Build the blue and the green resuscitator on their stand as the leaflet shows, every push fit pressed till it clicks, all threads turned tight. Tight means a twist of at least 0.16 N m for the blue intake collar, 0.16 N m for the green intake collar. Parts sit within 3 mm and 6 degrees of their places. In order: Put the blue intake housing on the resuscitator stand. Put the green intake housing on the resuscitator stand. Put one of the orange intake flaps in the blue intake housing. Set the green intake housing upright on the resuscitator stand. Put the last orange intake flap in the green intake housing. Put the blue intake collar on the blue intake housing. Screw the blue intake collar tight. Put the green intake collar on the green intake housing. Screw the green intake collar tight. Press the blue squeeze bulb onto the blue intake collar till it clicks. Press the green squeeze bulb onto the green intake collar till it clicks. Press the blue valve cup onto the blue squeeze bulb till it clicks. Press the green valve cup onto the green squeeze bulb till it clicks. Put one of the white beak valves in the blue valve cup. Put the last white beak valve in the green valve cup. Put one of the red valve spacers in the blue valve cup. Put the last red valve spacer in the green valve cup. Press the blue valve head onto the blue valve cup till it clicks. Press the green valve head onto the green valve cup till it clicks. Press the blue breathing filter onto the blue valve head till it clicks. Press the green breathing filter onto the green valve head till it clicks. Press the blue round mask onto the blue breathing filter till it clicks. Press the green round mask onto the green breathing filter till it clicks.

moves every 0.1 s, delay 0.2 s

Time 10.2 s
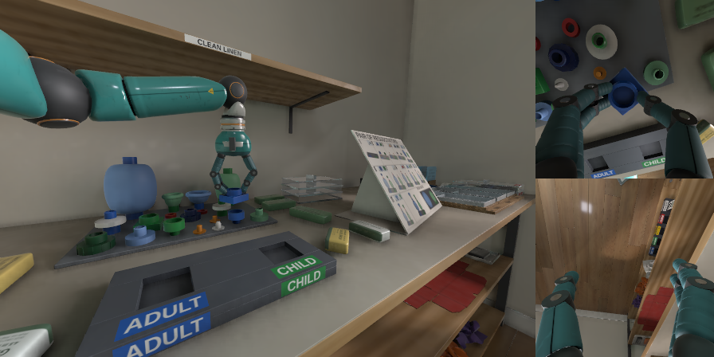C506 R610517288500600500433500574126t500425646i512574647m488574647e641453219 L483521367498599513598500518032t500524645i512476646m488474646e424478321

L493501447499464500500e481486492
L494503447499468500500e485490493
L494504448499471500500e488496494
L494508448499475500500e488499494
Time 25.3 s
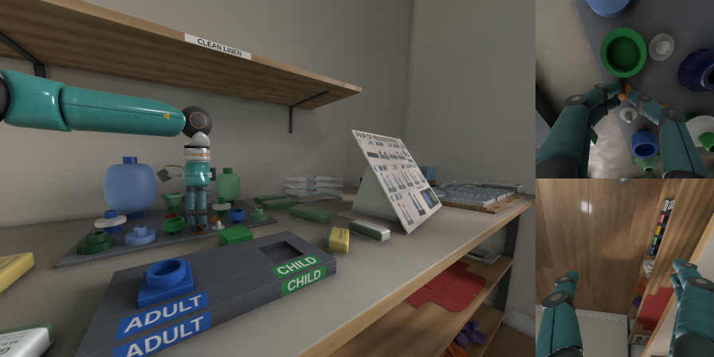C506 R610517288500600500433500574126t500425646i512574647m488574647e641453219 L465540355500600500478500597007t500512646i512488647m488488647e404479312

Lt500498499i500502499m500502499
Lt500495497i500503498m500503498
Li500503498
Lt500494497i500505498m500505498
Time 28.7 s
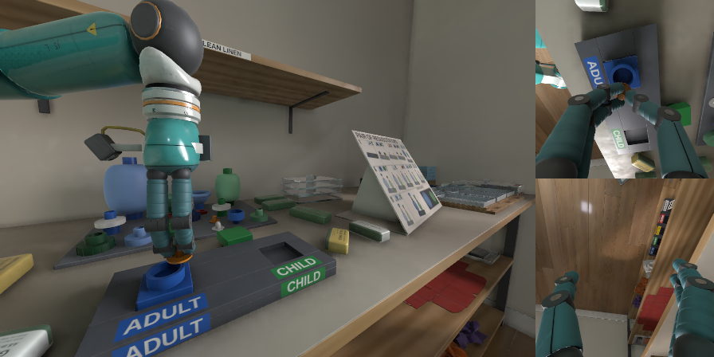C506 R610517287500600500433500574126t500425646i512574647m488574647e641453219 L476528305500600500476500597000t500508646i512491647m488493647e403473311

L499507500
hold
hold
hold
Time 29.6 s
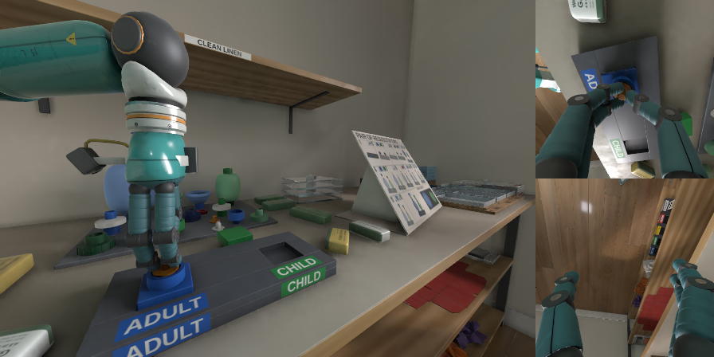C506 R610517287500600500433500574126t500425646i512574647m488574647e641453219 L473531305500600500476500597001t500509645i512490647m488492646e399473308

Li500495500m500493500
Lm500497500
Li500499500m500500501
Li500501500
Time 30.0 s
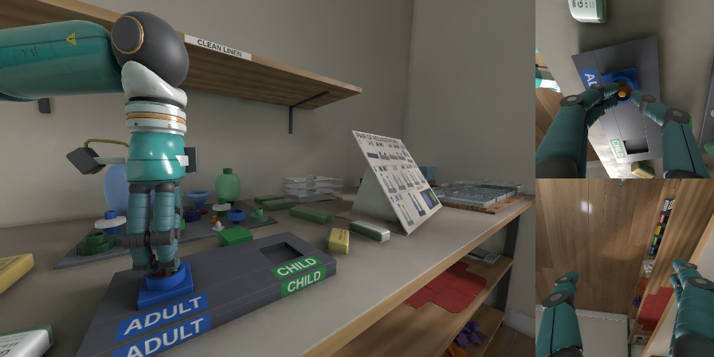C506 R610517287500600500433500574126t500425646i512574647m488574647e641453219 L473531305500600500476500597018t500518646i512483647m488482646e399473308

hold
Lm500501500
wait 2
L500494505500502500500t500505500i500495500m500495500
L499488513500506500500
L498491528500513500500
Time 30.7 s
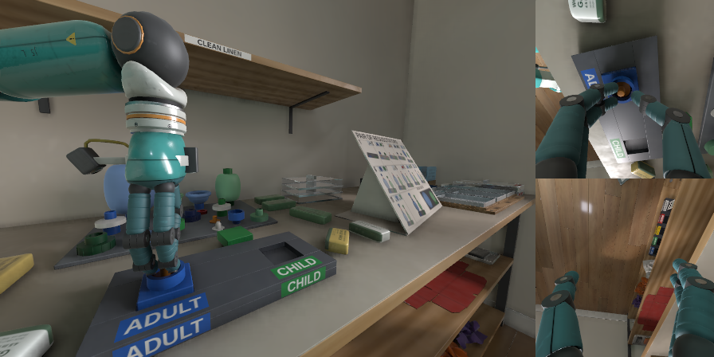C506 R610517287500600500433500574126t500425646i512574647m488574647e641453219 L473531305500600500476500597017t500518646i512483647m488483647e399473308

L498497542500520500500t500502500
L498496550500525500500
L498493553500528500500
L499492553501531500500
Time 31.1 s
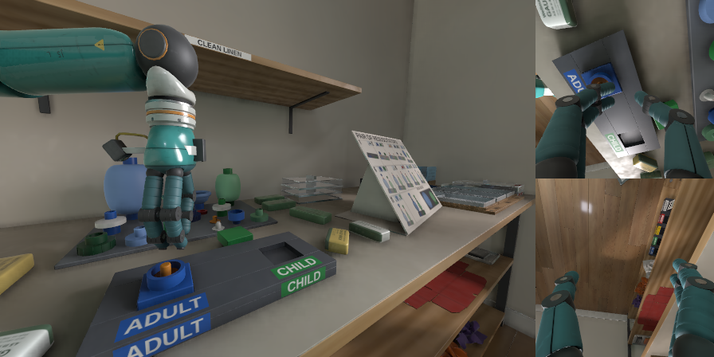C506 R610517287500600500433500574126t500425646i512574647m488574647e641453219 L473528317500600499495501600027t500523646i512479647m488478647e399472308

L499495553501533500500
L498500554501533500500e517502511
L497504554501534501500
L496506554501534500500
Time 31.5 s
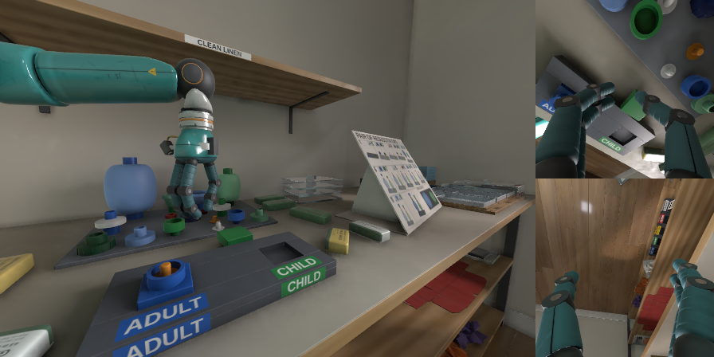C506 R610517287500600500433500574126t500425646i512574647m488574647e641453219 L472525340500600499540501592028t500523646i512478647m488478647e404474312

L495508552501531500500
L495506545501525500500
L497503534501518500500
L498501519501510501500
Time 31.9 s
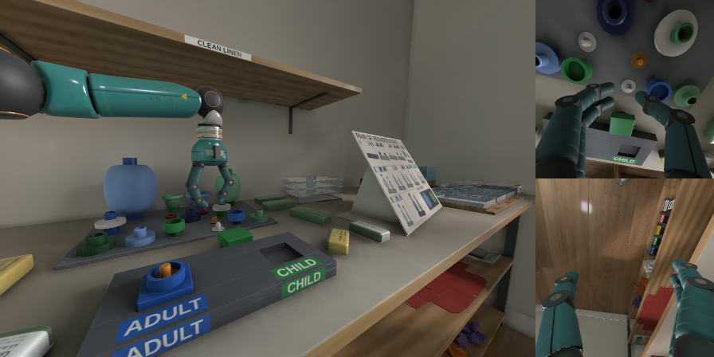C506 R610517287500600500433500574126t500425646i512574647m488574647e641453219 L471528364500600499578501562028t500523646i512478647m488478647e413476317

hold
L500500501501501500500
hold
hold
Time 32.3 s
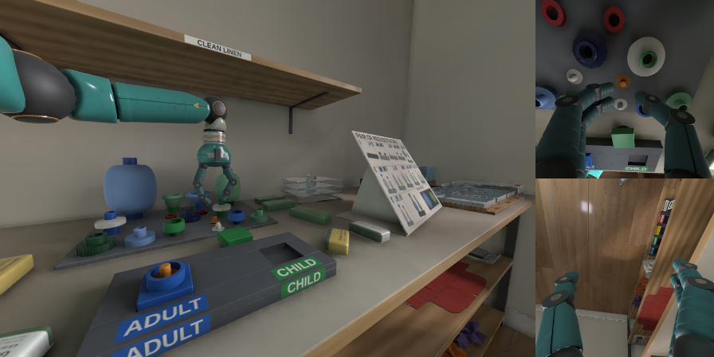C506 R610517287500600500433500574126t500425646i512574647m488574647e641453219 L470529373499600499588501547028t500523646i512478647m488478647e419476319

hold
L500511500t500495500i500505500m500506499
L501521500
L501523500t500495500i500505500m500506500
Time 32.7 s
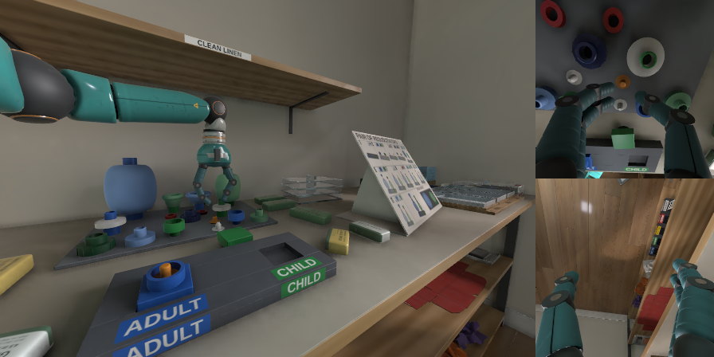C506 R610517287500600500433500574126t500425646i512574647m488574647e641453219 L470529373500600500588500547027t500523646i512478647m488478647e419476319

L500520500t500498499i500502499m500502499
L500516499t500495498i500503499m500503499
L501512500t500498500i500501500m500501500
L500507500t500496499i500503499m500503499
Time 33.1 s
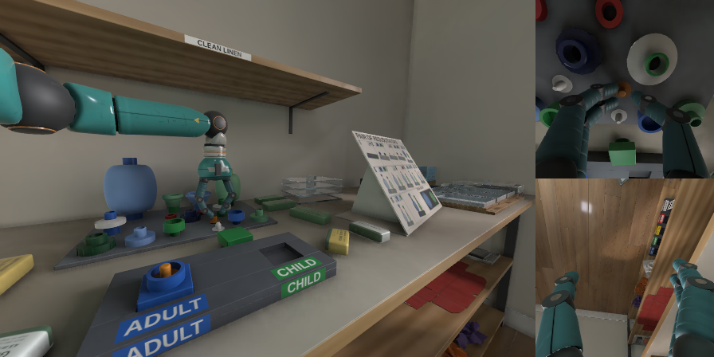C506 R610517287500600500433500574126t500425646i512574647m488574647e641453219 L470539373500600499588500547016t500518645i512484646m488484646e419480319

Li500502500m500502500
L500499500t500502501i500499501m500499501
Lt500499500i500501500m500501500
Lt500500501i500502500m500502500
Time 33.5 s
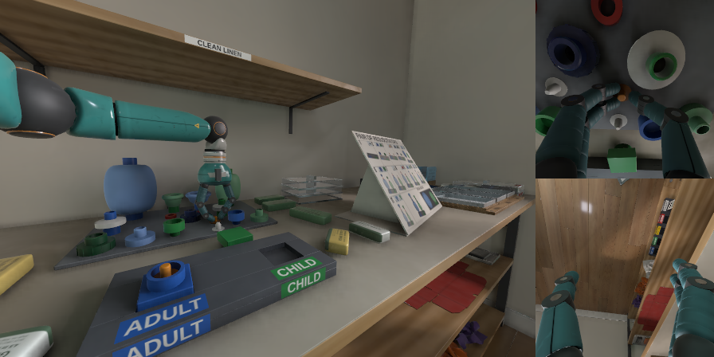C506 R610517287500600500433500574126t500425646i512574647m488574647e641453219 L470541373500600499588500547010t500514644i512486646m488486646e419482319

Lt500497500i500504500m500504500
Lt500497501m500504501
Lt500496500i500504500m500504500
Lt500496500i500504500m500505500
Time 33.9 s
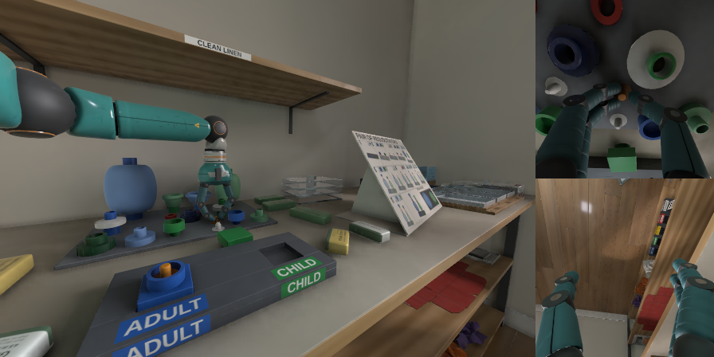C506 R610517287500600500433500574126t500425646i512574647m488574647e641453219 L470541373500600500588500547008t500513645i512488646m488488646e419482319

Lt500495500i500504500m500505500
Lt500501500i500504500m500501500
Lt500501500i500505500m500499499
Lt500497498i500502499m500504498
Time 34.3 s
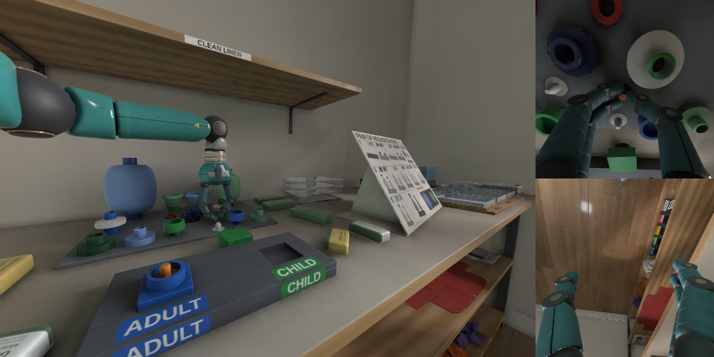C506 R610517287500600500433500574126t500425646i512574647m488574647e641453219 L470541373500600500588500547002t500510646i512491647m488491647e419482319

Lt500494498i500502499m500505499
Li500501499
hold
hold
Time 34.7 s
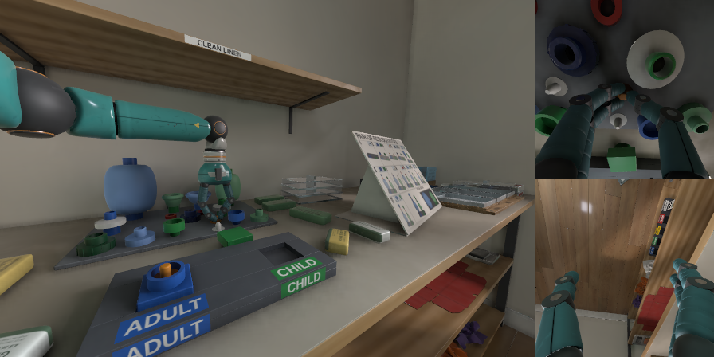C506 R610517287500600500433500574126t500425646i512574647m488574647e641453219 L470541373500600500588500547001t500511645i512492647m488492647e419482319

L500493500
L501483498
L507472492
L514466483
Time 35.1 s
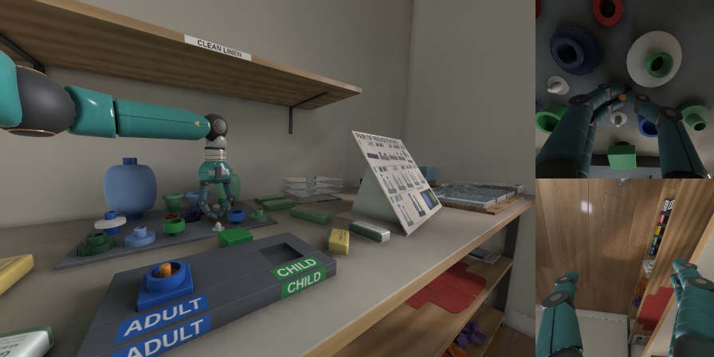C506 R610517287500600500433500574126t500425646i512574647m488574647e641453219 L470539373500600500588500547000t500510645i512492647m488492647e419481319

L522466474
L528472467
L532481463m500504498
L534488461
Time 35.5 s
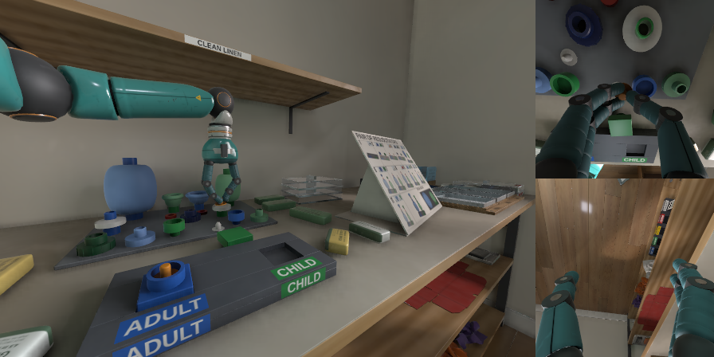C506 R610517287500600500433500574126t500425646i512574647m488574647e641453219 L477525364500600500588500547000t500510645i512492647m488492647e419476319

L535493459t500495498i500503498
L535496458
L535499459500499500500e519499506
L535502460
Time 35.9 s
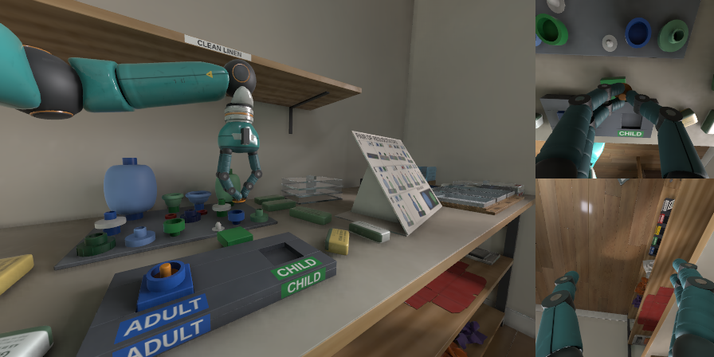C506 R610517287500600500433500574126t500425646i512574647m488574647e641453219 L492520346500600500588500547000t500510645i512492646m488493647e423474321

L534508460
L532514462
L527517469
L519515477
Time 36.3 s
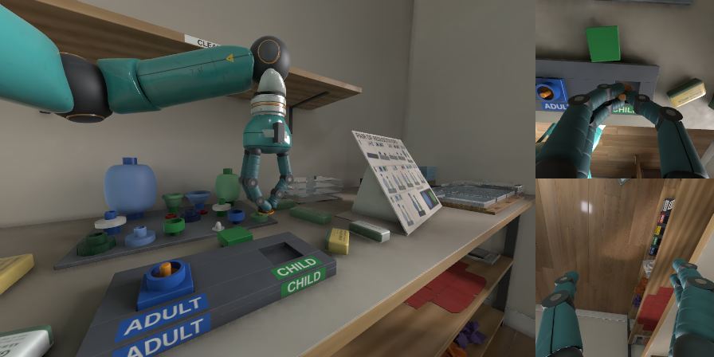C506 R610517287500600500433500574126t500425646i512574647m488574647e641453219 L507522329499600500588500548000t500509645i512492646m488493647e433475324

L510509488
L504503496
hold
hold
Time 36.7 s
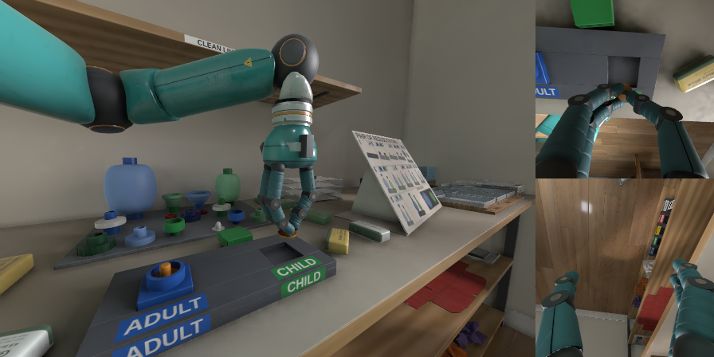C506 R610517287500600500433500574126t500425646i512574647m488574647e641453219 L514527320499600500588501548000t500509645i512492646m488493647e441479325

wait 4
L500501500
hold
hold
hold
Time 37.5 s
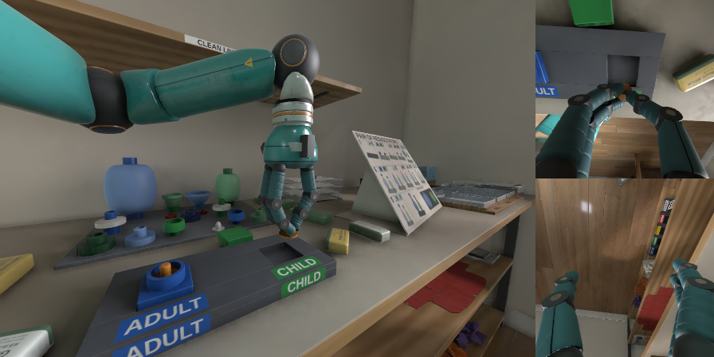C506 R610517287500600500433500574126t500425646i512574647m488574647e641453219 L515527320500600500588500548000t500509645i512492646m488493647e441479325

R486502506498506502500t500508500i500492500m500492500 L485499501500497500500
R470503512497513504500t500512500i500488500m500488500 L470498501500494500500
R458504517496517506500t500511500i500489500m500489500 L458497502500492499500
R453505519496520507500t500509499i500490499m500490499 L451497502500491500500
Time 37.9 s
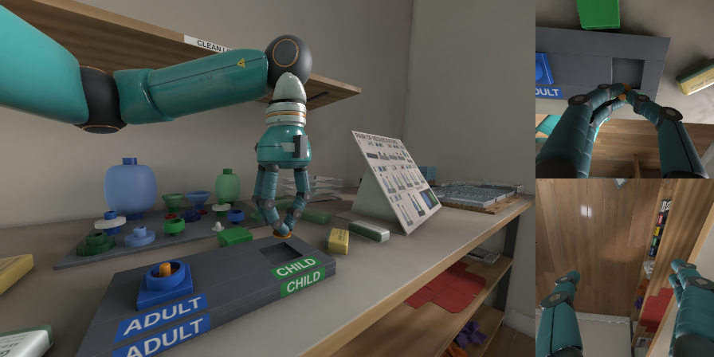C506 R605518289497600498438500579122t500430646i512569647m488569647e640454222 L510527320499600500586500551000t500509645i512492646m488493647e438479324

R452505519496521508500t500507500i500489500m500489500 L449497502500491500500
R451505519497521508500t500506500i500489500m500489500e491506533 L450497502499491500500
R451506519498521508500t500506500i500489500m500489500e488505533 L450497503499491500500
R451505519498521509500t500507500i500496500m500496500e489507529 L449497503500491500500
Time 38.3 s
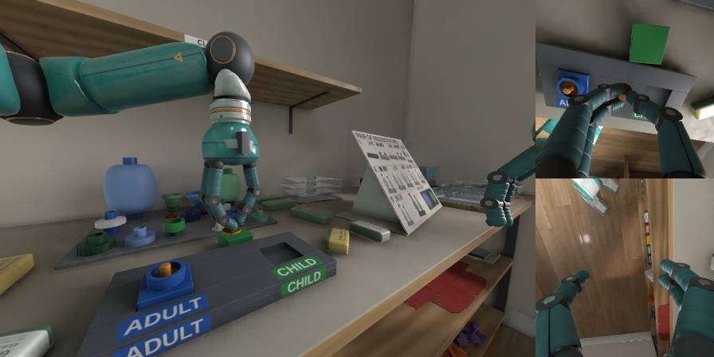C506 R584520297485599494464500593096t500442646i512555647m488555647e638458238 L489525321500600500579499562000t500509645i512492646m488493647e418477319

R452505518499522509500t500507500i500496500m500496500e488508527 L449496502500491500500
R452506518500522509500t500508500i500497500m500497500e488507525 L449497501499491501500
R452506519501521509500i500492500m500492500e487508524 L449497502500491501500
R451505519501521509500t500499500i500498500m500498500e486508524 L449497503500490500500
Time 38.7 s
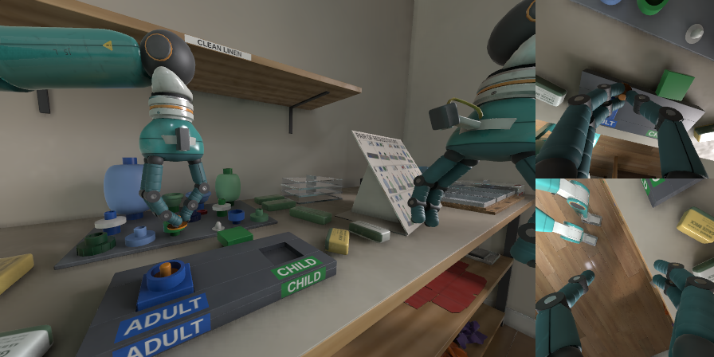C506 R562522305472596499496500600081t500449646i512547647m488547647e633460252 L467524322500600500569500572000t500509645i512492646m488493647e396470306

R451505518502521509500t500500499i500498500m500498500e484508524 L449496502500490500500
R451505518503522509500t500515499i500489499m500489499e482506524 L451496502500491501500
R451506517504522509500t500502500i500502500m500502500e479507525 L459497502500493501500
R451506518504521508500e477509526 L468498502500494500500
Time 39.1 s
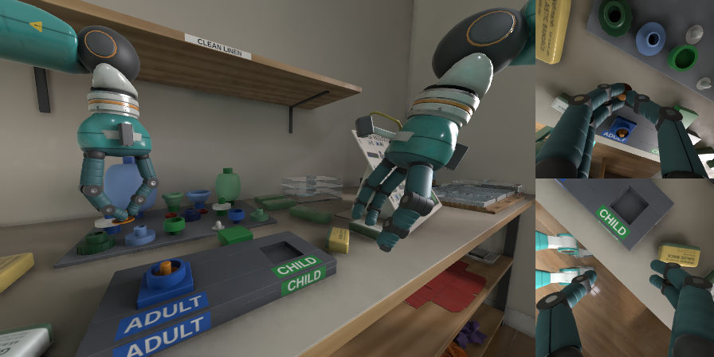C506 R540524314461591512528500596074t500452645i512543647m488543647e626463263 L444522323500600500558500582000t500509645i512492646m488493647e382458287

R451505518505521508500e471510528 L482499501
R451506518505522508500e467511528
R451506518505522507500
R453506518506521506500
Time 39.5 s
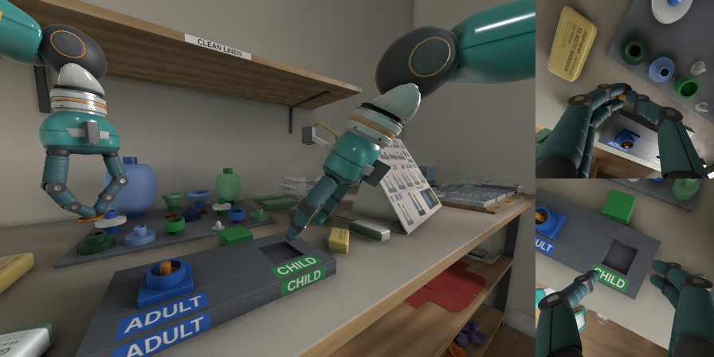C506 R518526322457585531557500582073t500454646i512544647m488544647e614467275 L433521324500600500552500586000t500509645i512492646m488492647e378449275

R459505514506518505500
R469503511505514504500
R484501507503508502500e481506508
R495501503501503501500e493499503
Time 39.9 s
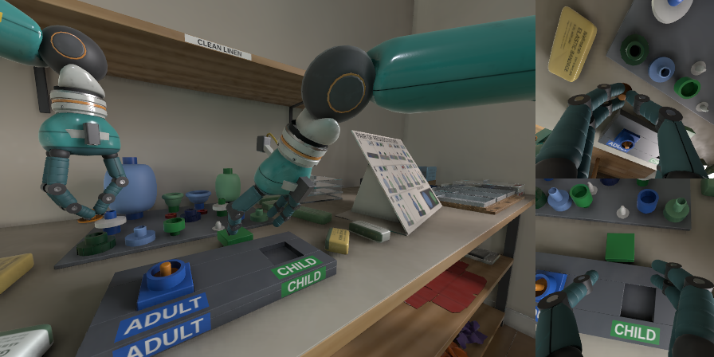C506 R498529329461578549578500563074t500454646i512545647m488545647e597475287 L433522324500600500552500585000t500509645i512492646m488492647e378449275

Re500501500
hold
hold
hold
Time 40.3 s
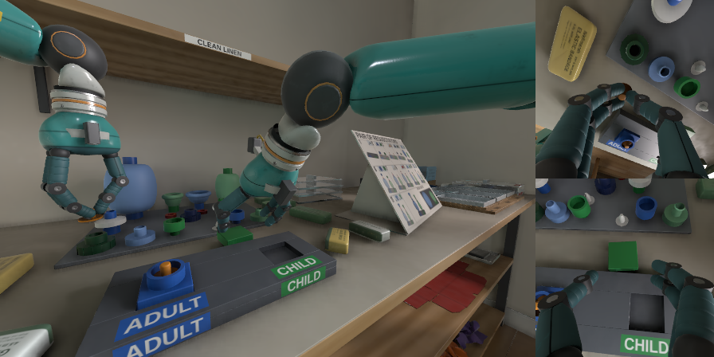C506 R496529331462577552581500559074t500454646i512545647m488545647e592477289 L433522324500600500552500585000t500509645i512492646m488493647e378449275

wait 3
R493509508
R486519516501501500500
R486522517
R489519514e486510503
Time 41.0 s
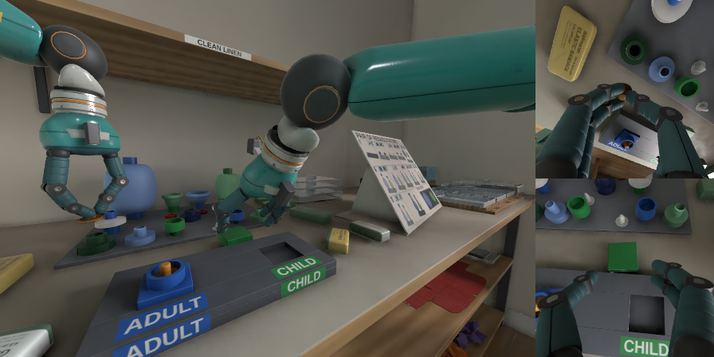C506 R494530332462577552581500559074t500454646i512545647m488545647e590478290 L433522324500600500552500585000t500509645i512492646m488492647e378449275

R493515510e490506502
R495510507
R497506504
hold
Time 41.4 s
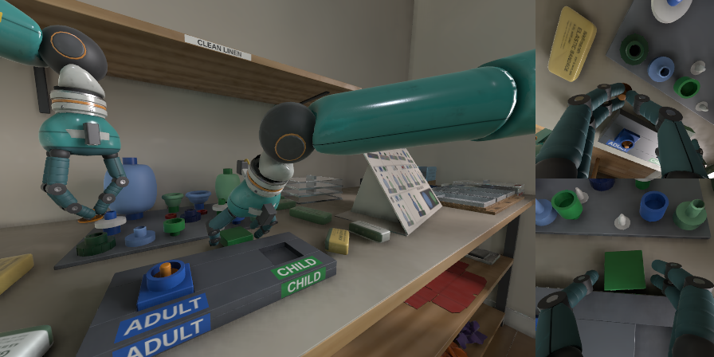C506 R489539339463576553581500558074t500454646i512545647m488545647e584483291 L433522324500600500552500585000t500509645i512492646m488493647e378449275

hold
Rt500504500i500496500m500496500
Ri500495500m500495500
Rt500505500
Rt500505500i500495500m500495500
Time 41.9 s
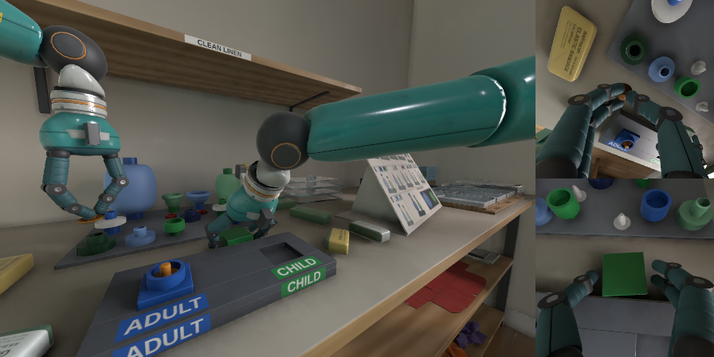C506 R489540340463576553581500558073t500454646i512544647m488544647e583484291 L433522324500600500552500585000t500509645i512492646m488492647e378449275

Rt500505500i500495500m500495500
Rt500505500i500495500m500495500
Rt500505500i500495500m500495500
Rt500505500i500495500m500495500
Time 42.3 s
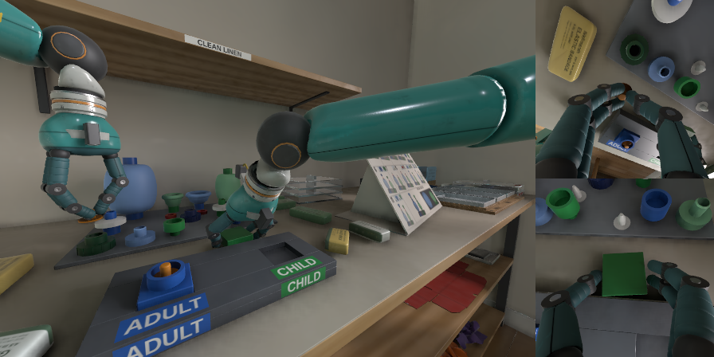C506 R489540340463576553581500558061t500461646i512538647m488538647e583484291 L433522324500600500552500585000t500509645i512492646m488492647e378449275

Rt500505500i500495500m500495500
Rt500503499i500498499m500498499
Rt500510498i500493499m500493499
Rt500516496i500489498m500489498
Rt500517496i500487498m500487498
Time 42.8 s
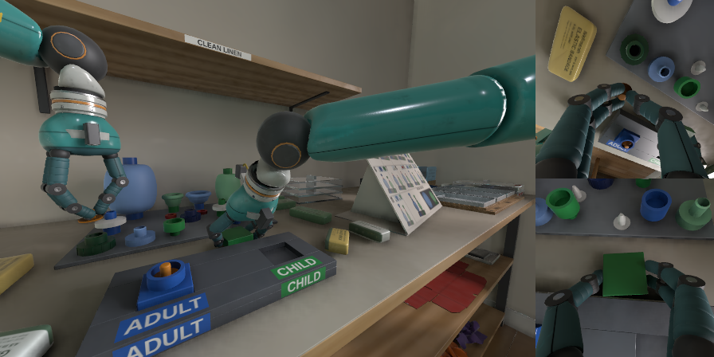C506 R489540340463576553581500558053t500464646i512534647m488534647e583484291 L433522324500600500552500585000t500509645i512492646m488493647e378449275

Rt500518496i500486497m500486497
hold
hold
R500492500
R500482500499499500500
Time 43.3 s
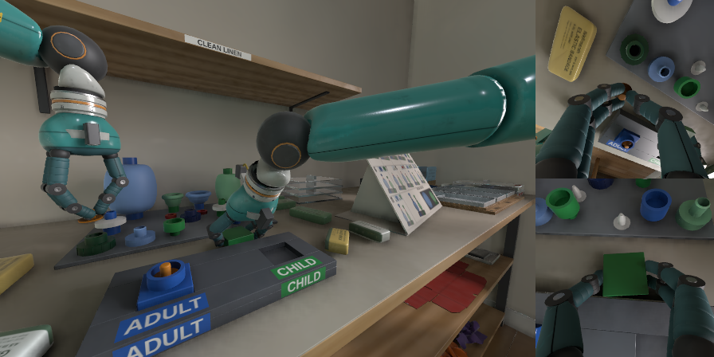C506 R489540340463576553581500558051t500466645i512534647m488533647e583484291 L433522324500600500552500585000t500509645i512492646m488492647e378449275

R501470500497494497500
R501462499493489494500e498463503
R501462498490485491500e495461502
R501468497489482489500e489469502
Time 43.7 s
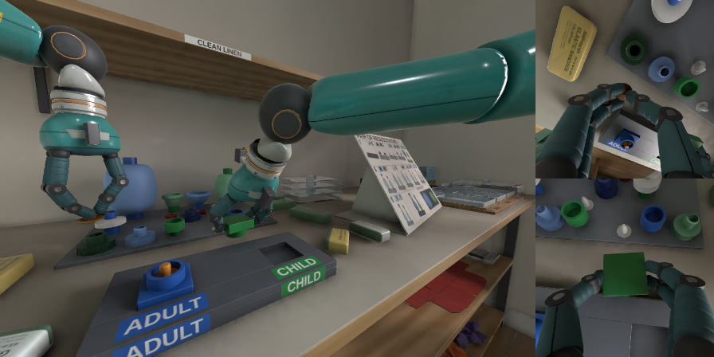C506 R489531339462579548578499563051t500466645i512534647m488533647e583479292 L433522324500600500552500585000t500509645i512492646m488492647e378449275

R500474495489481488500e484475502
R500477493490481487500
R500479491491481486500
R501482489491482485500
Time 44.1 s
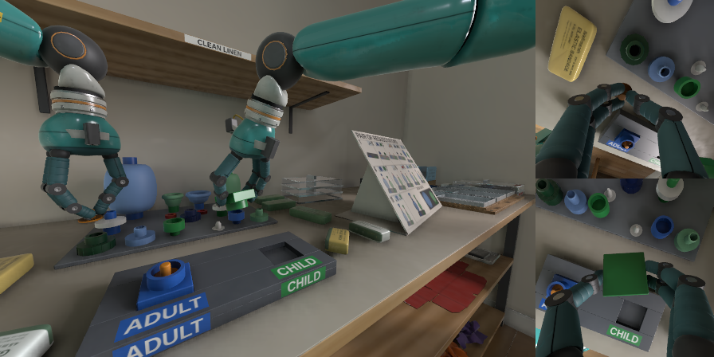C506 R490518337467591525558499581051t500466645i512533647m488533646e579464293 L433522324500600500552500585000t500509645i512492646m488493647e378449275

R500484488492483484500
R500487488494484484500
R500490487495484484500
R500493487496484483500
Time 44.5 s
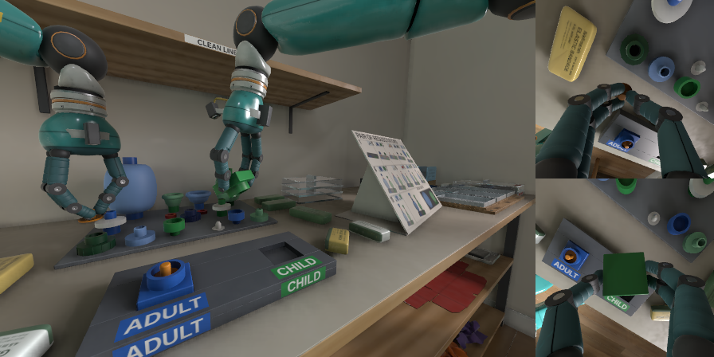C506 R490510332485599506534499594051t500466645i512533647m488533646e567457293 L433522324500600500552500585000t500509645i512492646m488492647e378449275

R499495486497485483500
R499498486498485483500
R499501486499485482500
R499504486500485482500
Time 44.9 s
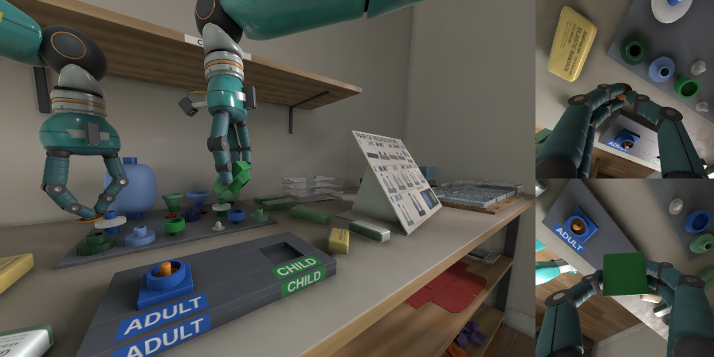C506 R491507325510599500510499599051t500466645i512533647m488533646e553453292 L433522324500600500552500585000t500509645i512492646m488492647e378449275

R500506487501484483500
R501509487502483483500e478490491
R502513487503483483500e479488490
R503515487504483484500e483493492
